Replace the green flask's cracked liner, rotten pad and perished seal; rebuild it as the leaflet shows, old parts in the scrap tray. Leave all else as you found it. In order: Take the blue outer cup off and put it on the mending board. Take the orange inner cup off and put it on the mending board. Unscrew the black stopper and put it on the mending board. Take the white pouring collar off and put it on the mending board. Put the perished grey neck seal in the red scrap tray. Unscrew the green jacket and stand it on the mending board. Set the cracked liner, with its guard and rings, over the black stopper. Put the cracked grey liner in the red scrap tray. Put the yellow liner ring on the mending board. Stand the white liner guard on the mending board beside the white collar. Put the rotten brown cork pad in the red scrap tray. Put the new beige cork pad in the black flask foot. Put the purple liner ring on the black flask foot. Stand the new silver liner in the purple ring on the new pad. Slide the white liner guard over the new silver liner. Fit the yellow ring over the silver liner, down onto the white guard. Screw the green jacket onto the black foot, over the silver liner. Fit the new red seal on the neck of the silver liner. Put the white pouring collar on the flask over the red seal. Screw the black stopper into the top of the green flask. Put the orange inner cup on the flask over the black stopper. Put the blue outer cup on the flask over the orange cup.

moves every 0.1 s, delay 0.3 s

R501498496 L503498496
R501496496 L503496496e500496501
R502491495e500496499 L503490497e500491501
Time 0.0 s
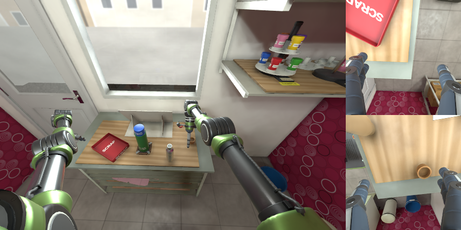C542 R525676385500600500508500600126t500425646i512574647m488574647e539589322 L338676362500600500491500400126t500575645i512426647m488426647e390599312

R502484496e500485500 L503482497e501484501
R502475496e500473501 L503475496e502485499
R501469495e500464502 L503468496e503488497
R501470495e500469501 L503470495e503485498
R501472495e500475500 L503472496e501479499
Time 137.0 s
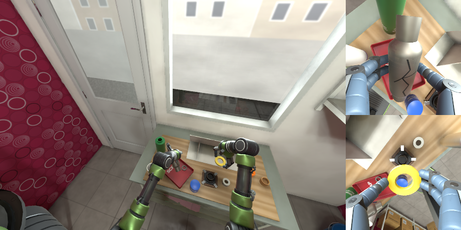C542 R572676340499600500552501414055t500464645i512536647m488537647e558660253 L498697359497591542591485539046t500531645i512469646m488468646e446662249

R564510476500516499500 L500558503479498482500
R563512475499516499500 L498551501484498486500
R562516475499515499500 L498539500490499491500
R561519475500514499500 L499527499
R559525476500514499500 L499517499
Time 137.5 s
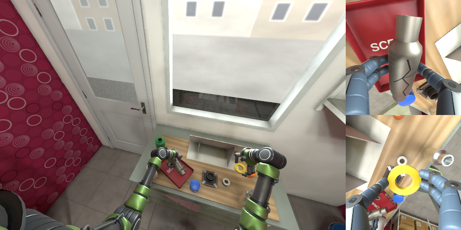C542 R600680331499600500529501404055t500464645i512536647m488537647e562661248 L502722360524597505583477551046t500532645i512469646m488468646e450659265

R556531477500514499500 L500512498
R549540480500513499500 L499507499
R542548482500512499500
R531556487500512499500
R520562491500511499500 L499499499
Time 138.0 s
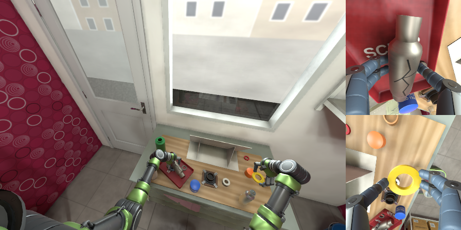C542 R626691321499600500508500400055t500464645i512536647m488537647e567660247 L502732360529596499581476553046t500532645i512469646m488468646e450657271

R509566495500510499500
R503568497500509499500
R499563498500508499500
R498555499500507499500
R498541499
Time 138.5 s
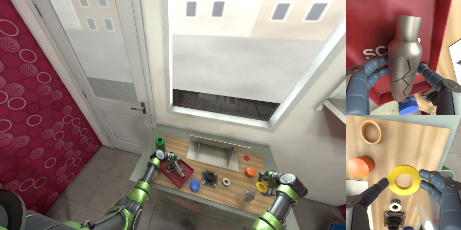C542 R637716317499600500492500400055t500464645i512536647m488537647e569660245 L502733360529596499581476553046t500532645i512469646m488468646e450657272

R498528499
R498518499
R499513500
R499508500
hold
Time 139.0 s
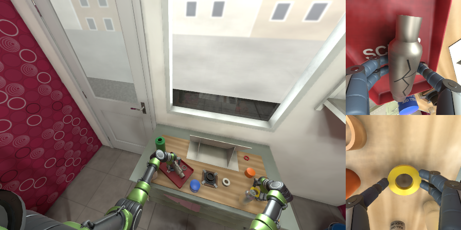C542 R637736316500600499484499401055t500464645i512536647m488537647e569660246 L502733360529596499581476553046t500532645i512469646m488468646e450657272

R499500499
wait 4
L498499499
hold
hold
hold
R499501499 Lt500484496i500515496m500515496
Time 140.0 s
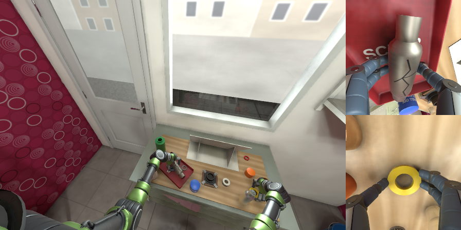C542 R637739317500600499484499401055t500464645i512536647m488537647e570660246 L502733360529596499581476553046t500532645i512469646m488468646e450657272

R499502499 Lt500496499i500504499m500504499
Lt500501500i500499500m500499500
R499502499 L499498500t500502500i500498500m500498500
L499492500t500503500i500497500m500497500
L499485500t500505500i500494500m500495500
L499474499t500507500i500493500m500494500
Rt500521495 L500467499
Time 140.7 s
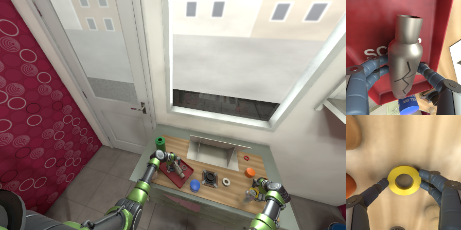C542 R637739317500600499484499401055t500464645i512536647m488537647e570660247 L502733360529596499581476553050t500534645i512467647m488466647e451657272

R499502499 L500467499i500497500
L500474498t500501501
L500484499
hold
hold
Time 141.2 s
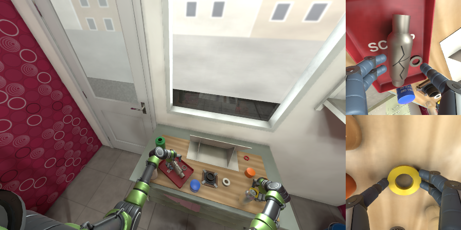C542 R637739317500600499484499401055t500464645i512536647m488537647e570660247 L502723360529596499581476553063t500541645i512460647m488461647e450658269

hold
hold
R500498499500500500500
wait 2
L499499499
hold
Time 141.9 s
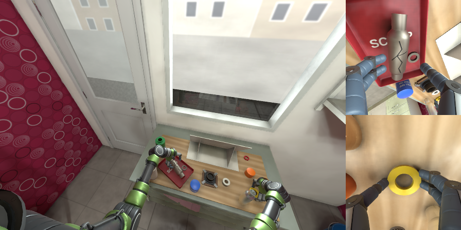C542 R637739317500600499484499401055t500464645i512536647m488537647e570660247 L502719360529596499581476553064t500541646i512460647m488460647e450658269

hold
R499497499
hold
hold
hold
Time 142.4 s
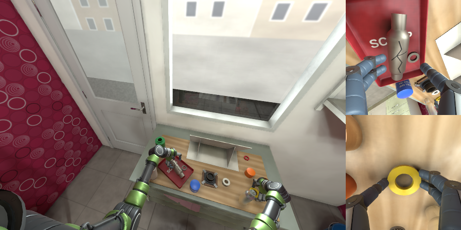C542 R637739317500600499484499401055t500464645i512536647m488537647e570660247 L502719360529596499581476553064t500541646i512460647m488460647e449658268

R499502499t500519496i500483496m500482496 L497492497500499500500
R498505499501500500500t500509499i500492499m500492499 L494485493500499501500
R498505499t500499500i500501500m500501500 L485477484500498502500
R498502499t500498500i500502500m500502500 L475473473500497504500
R498496499t500497500i500503500m500503500 L466472463500495506500
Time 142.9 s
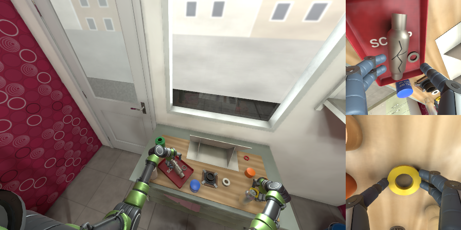C542 R637739317500600499484499401055t500464645i512536647m488537647e570660246 L502718360529596499581476553064t500541646i512460647m488460647e449658268

R498487498t500497500i500504500m500504500 L460474457500494508500
R499470499501499500500t500492500i500509500m500509500 L456477453499494509500
R500454499501497500500m500506500 L454480451499494510500
R499441499500494500500i500505500 L453483449499494510500
R498435499500493500500i500502500 L453486449499494510500
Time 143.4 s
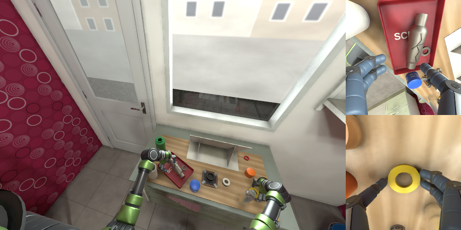C542 R637737317500600499484499401063t500460645i512539646m488540646e569660246 L489707347522598501579482558064t500541646i512460647m488460647e445662254

R496432500500491500500 L453489449499494510500
R492433502500490500500 L454493450498494509500
R482438506499489500500 L458499455498495508500
R471444510499489501500 L464505461499497506500
R458454515499488501500 L474511473499498504500
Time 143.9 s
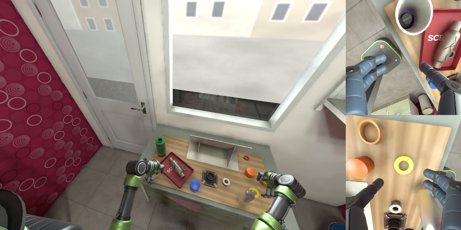C542 R637712317500600500494500400075t500454645i512545647m488545646e568660245 L470701327508600501575493565064t500541646i512460647m488460647e441662232

R448463518500487501500 L484514484499499503500
R441474521500486500500 L492511493
R438482522500486500500
R437489523500486501500
R436494522500485501500
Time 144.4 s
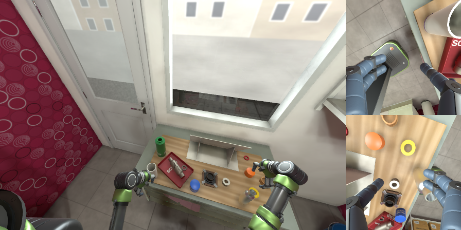C542 R622691323500600500511500401075t500453645i512545647m488545646e567660247 L457704314501600500573500569064t500541646i512460647m488460647e442659217

R435497522500485501500
R435499522501484501500
R434501521501484501500
R434502520501484501500 L500500499
R434503519500484501500
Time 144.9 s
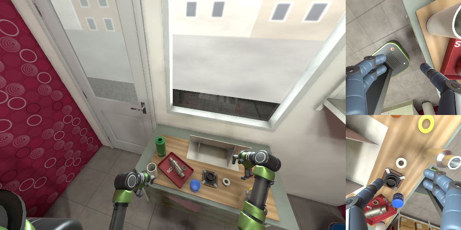C542 R595687333501600499533499405075t500453645i512545647m488545646e561661246 L457705314500600500573500569064t500541646i512460647m488460647e442659216

R434503517500484501500
R434502515500484500500
R433501513501484500500
R433501512501484501500
R432502510500484501500
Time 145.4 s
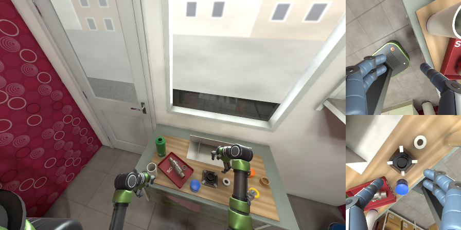C542 R567688342500600499554499416075t500453645i512545647m488545646e557661248 L457705313500600500573500569064t500541646i512460647m488460647e442659216

R432502508500484501500
R432502506500484501500
R432502505501484501500
R431502503500485501500
R431502501500486501500
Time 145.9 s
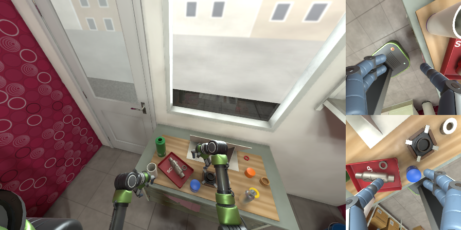C542 R538689347501600500573499431075t500453645i512545647m488545646e553660253 L457705313500600500573500569064t500541646i512460647m488460647e442659216

R432502499500486501500
R432502498501486501500
R432503498501487501500
R432503497500488501500
R432505497500489500500
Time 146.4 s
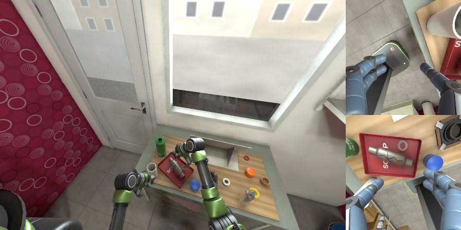C542 R508691349501600500586499449075t500453645i512545647m488545646e546658259 L457705313500600500573500569064t500541646i512460647m488460647e442659216

R433507497500489500500
R434509497500490501500
R439513497500491501500
R446517497500493501500
R462518498501494501500
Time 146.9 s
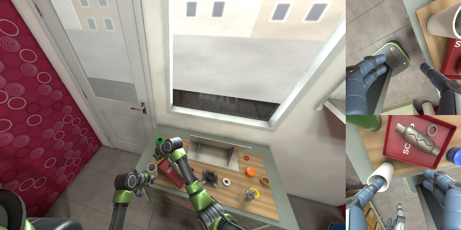C542 R479693348501600500594499465075t500453645i512545647m488545646e536655266 L457705313500600500573500569064t500541646i512460647m488460647e442659215

R477517498
R491511499
R497505499
hold
hold
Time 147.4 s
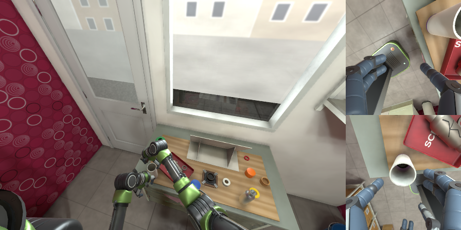C542 R461700347501600500596499473075t500453645i512545647m488545646e527650271 L457705313500600500573500569064t500541646i512460647m488460647e443659215

hold
hold
hold
L502499499
hold
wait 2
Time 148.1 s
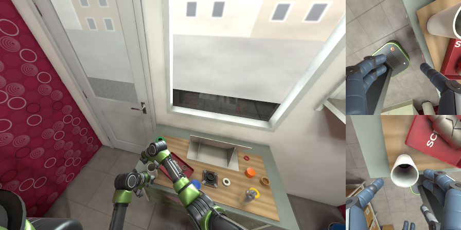C542 R460701348500600500596500474075t500453645i512545647m488545646e526650271 L457705313500600500573500569064t500541646i512460647m488460647e442659215

R501505498
R501511497
R501520497
R501525498
R501524498
R501518499
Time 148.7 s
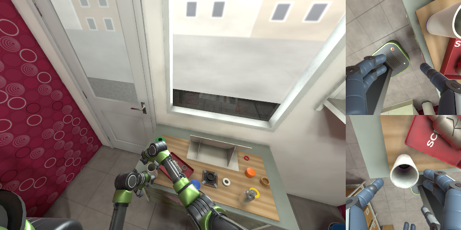C542 R460703347500600500596500473075t500453645i512545647m488545646e526650271 L457705313500600500573500569064t500541646i512460647m488460647e442659215

R500510499
hold
hold
hold
Rt500505500i500496500m500496500
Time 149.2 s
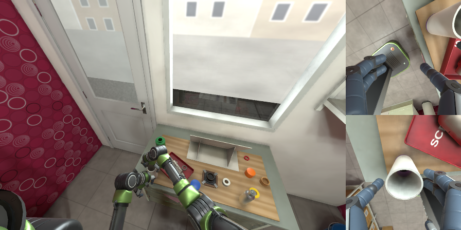C542 R460712347500600500596500473075t500453645i512545647m488545646e526650271 L457705313500600500573500569064t500541646i512460647m488460647e442659215

Rt500506500i500495500m500495500
Ri500495500m500495500
Rt500505500i500495500m500495500
Rt500505500i500495500m500495500
Rt500505500i500495500m500495500
R501496499t500505500i500495500m500495500
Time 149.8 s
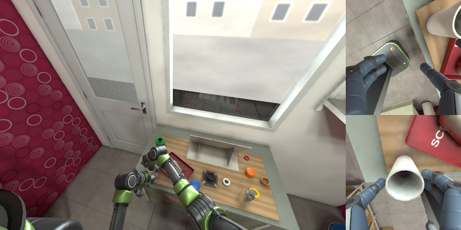C542 R460712347500600500596500473065t500459645i512541647m488541646e526650271 L457705313500600500573500569064t500541646i512460647m488460647e442659215

R501492499t500501500i500499500m500499500
R501487499t500506500i500496500m500496500
R501483499t500511498i500492499m500492499
R501482499t500514498i500490499m500490499
R501484499i500490498m500489498
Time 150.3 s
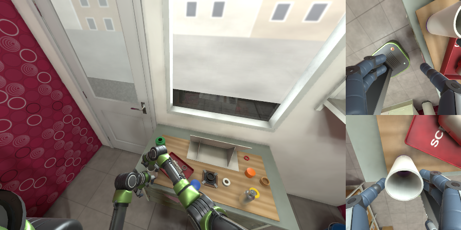C542 R460711347500600500596500474059t500462645i512538647m488538647e526650271 L457705313500600500573500569064t500541646i512460647m488460647e442659215

R501489499t500513498i500488498m500488498
hold
hold
hold
R502492499
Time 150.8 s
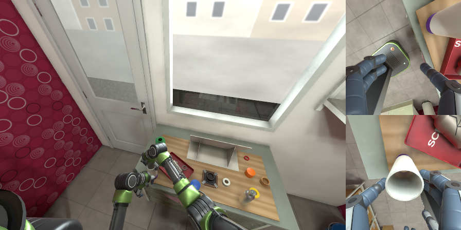C542 R460705347500600500596500474056t500464645i512537647m488537646e526650271 L457705313500600500573500569064t500541646i512460647m488460647e442659215

R505486500500501500500
R517480502500503500500
R532478504500505500500
R548480507500507500500
R559483509500509500500
R566488510500511500500
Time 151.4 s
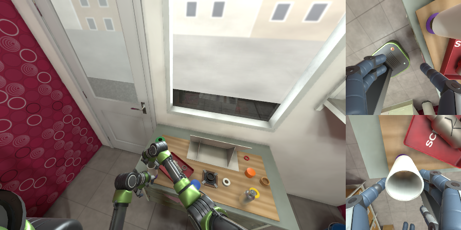C542 R462701347500600500596500472056t500464645i512537647m488537646e527650271 L458705313500600500573500569064t500541646i512460647m488460647e442659215

R568491510500512499500 L502499499
R569494510499513499500 L505494500
R568495510500514499500 L511490502
R568497509500515500500 L525488505501501500500
R568498508500516500500 L540490509500502500500
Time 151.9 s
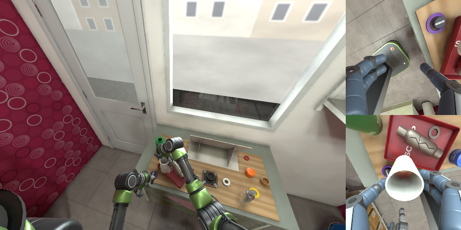C542 R486694351500600500592500460056t500464645i512537647m488537646e537655267 L457705313500600500573500569064t500541646i512460647m488460647e442659215

R569497506500517499500 L554495512500504500500
R569498504500517499500 L562499515500504500500
R569497501500517499500 L566503516500505500500
R569498499500517499500 L567506516500505499500
R569497496500517499500 L568508516501505499500
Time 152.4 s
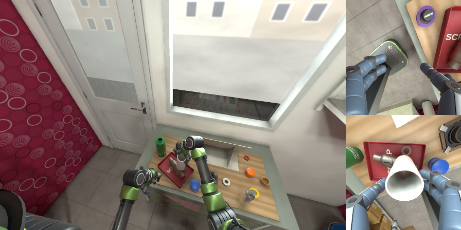C542 R515693356499600500580500440056t500464645i512537647m488537646e546657263 L469701316500600500574500567064t500541646i512460647m488460647e438660221

R568497494500518499500 L567509516501506499500
R568497491500518500500 L567510516501506499500
R568497490500517500500 L566511516500506499500
R567497488500517499500 L566512516500506499500
R567498485500517499500 L566512516500506499500
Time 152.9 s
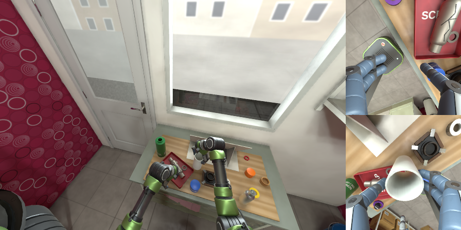C542 R544692355500600500562500422056t500464645i512537647m488537646e553659258 L497704323499600500579501561064t500541646i512460647m488460647e441662239

R566498483500516499500 L566513516500506499500
R566499481500516499500 L565514515500506499500
R565500481500515499500 L565515515501506499500
R565503481500514499500 L564516515501506499500
R564509481500513500500 L564518516501505499500
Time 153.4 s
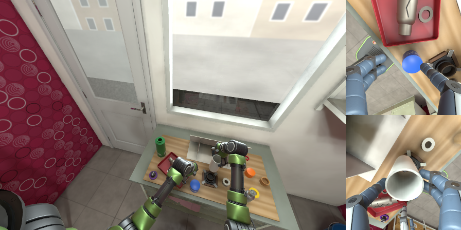C542 R573692350500600500541500409056t500464645i512537647m488537646e558660254 L526710331499600500584501554064t500541646i512460647m488460647e455661256

R562515482500512500500 L561520516500504499500
R555524483499511499500 L554523514500503499500
R545531486499510499500 L543525511500503499500
R530536489500508499500 L527527506
R517537493500506499500 L513526503
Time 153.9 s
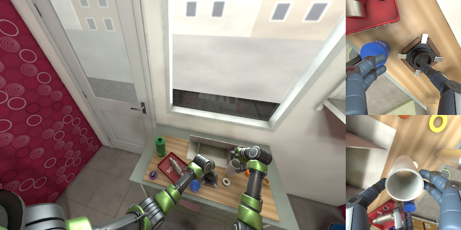C542 R601695342499600500521500402056t500464645i512537647m488537646e563660252 L554717337500600500588501547064t500541646i512460647m488460647e475651271

R507531496 L503523500
R502522498 L499518500
R500515499 L498511499501500500500
R499511499
hold
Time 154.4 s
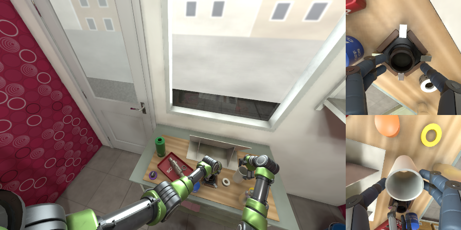C542 R614709338499600499510499400056t500464645i512537647m488537646e565660251 L566729340500600499589500545064t500541646i512460647m488460647e488640281

hold
hold
hold
L498499499
hold
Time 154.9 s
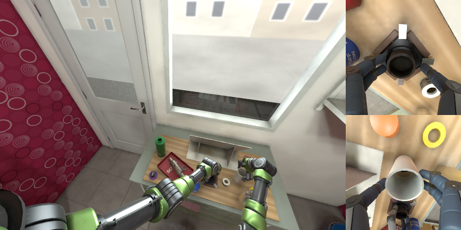C542 R614714338500600499510499400056t500464645i512537647m488537646e565660251 L566732340500600500589500545064t500541646i512460647m488460647e490638282

R497500500 L496499499
hold
hold
L498498499
hold
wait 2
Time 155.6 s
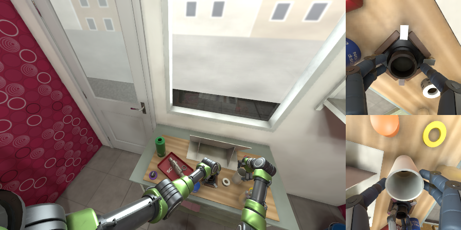C542 R614714339500600499510499400056t500464645i512537646m488537646e565660251 L565732341500600500589500545064t500541646i512460647m488460647e490639282

Rt500508499i500493499m500493499 Lt500495500i500505500m500505500
Rt500501500i500499500m500499500
Rt500499500i500501500m500501500 Lt500495500i500505500m500505500
R498499499t500497500i500502500m500502500 Lt500495500i500505500m500505500
R498493499t500497500i500503500m500503500 Lt500495500i500505500m500505500
R499485499t500493500i500506500m500506500 Lt500495500i500505500m500505500
R499473499t500492500i500507500m500507500 L499496499t500494500i500505500m500505500
R501465499i500505500m500505500 L499492498t500499500i500505500m500500499
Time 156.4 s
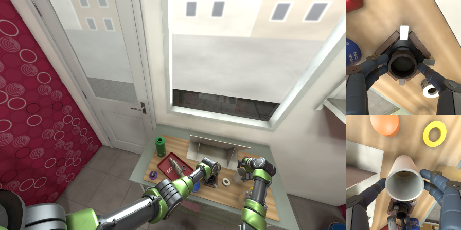C542 R614714338500600499510499400060t500462645i512539646m488539646e565660251 L565732341500600500589500545054t500536646i512465647m488465647e490639282

R505467498500502500500 L499486498t500498499i500501500m500501500
R512474497500503500500 L499482499t500494498i500503499m500504499
R525487496500506500500 L498482499t500489497i500506498m500508499
R538498495500509500500 L498484499t500488497i500509498m500510498
R549509494500513500500 L499489499
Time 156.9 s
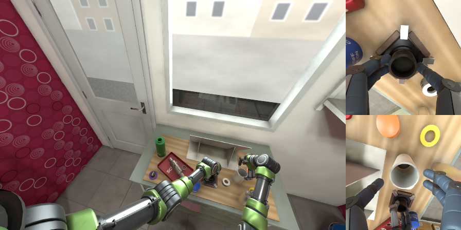C542 R614704338500600499509499400075t500454645i512545647m488545646e566659251 L565730340500600500589500545047t500533646i512470647m488467646e488640281

R555517493500516500500
R558523493501518499500
R558526493501519499500
R556530492501519499500
R553532493500518499500
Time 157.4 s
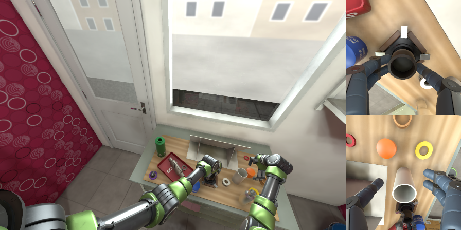C542 R631704337499600499495499400075t500453645i512545647m488545646e573657255 L565724341500600500589500545045t500531645i512470646m488468646e486642279

R546535493500516499500
R538534495500513499500
R525530496500509499500
R513522498
R504513498501502499500
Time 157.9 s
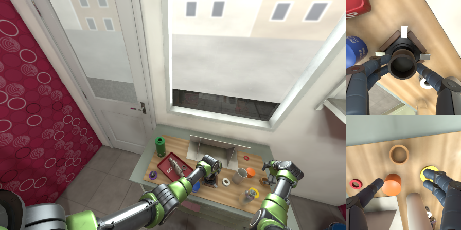C542 R654717334499600500468499405075t500453645i512545647m488546646e584652260 L565724340500600500589500545045t500531645i512470646m488468646e486643279

hold
hold
hold
hold
R499499500
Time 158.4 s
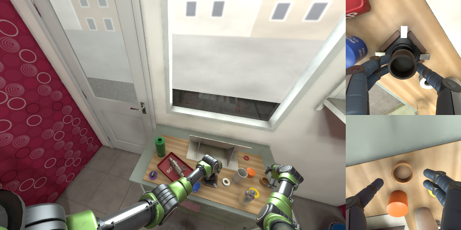C542 R661727333500600500461500408075t500453645i512545647m488546646e589649263 L565724340500600500589500545045t500531645i512470646m488468646e486643279

hold
L500499499
hold
hold
hold
R500503500t500505500i500496500m500496500 L495492500500502500500
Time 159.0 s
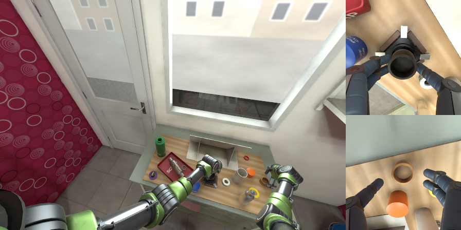C542 R661727333500600500461500408075t500453645i512545647m488546646e589649263 L565724340500600500589500545045t500531645i512470646m488468646e486642279

R502507500t500504500i500498500m500498500 L490485501500505500500
R502512500t500507500i500495500m500495500 L477479503500510500500
R500515500t500501500i500499500m500499500 L464478505500515500500
R499515499t500505500i500496500m500496500 L454481507500519500500
R498512499t500500501i500498500m500498500 L451484508500521500500
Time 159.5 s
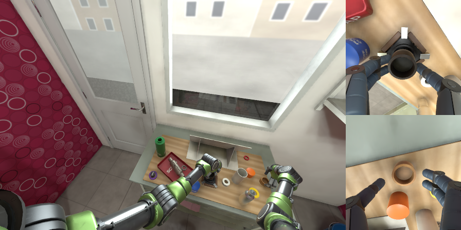C542 R662729333500600500461500408070t500457645i512543647m488543646e590648264 L563721341500600500591500542045t500531645i512470646m488468646e485643278

R499506499 L452488508500523500500
R499503499t500499500 L454491508500523500500
L456493507500524500500
L457494507499523500500
L458495507499524500500
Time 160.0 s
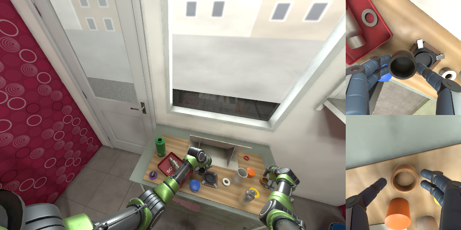C542 R662734334500600500461500408064t500459646i512540647m488540646e593646266 L545714344500600501599500514045t500531645i512470646m488468646e472650276

L458495507500524500500
L458496507500524501500
L458496507500524501500
L458497507500523501500
L457498507500523500500
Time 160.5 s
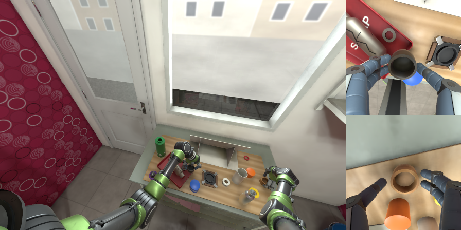C542 R662735334500600500461500408064t500459645i512540647m488540646e593646266 L527712348500600500598500479045t500531645i512470646m488468646e465652277

L456499507500523500500
L454499507499523500500
L451501508500523501500
L449505508500522501500
L452511507500520501500
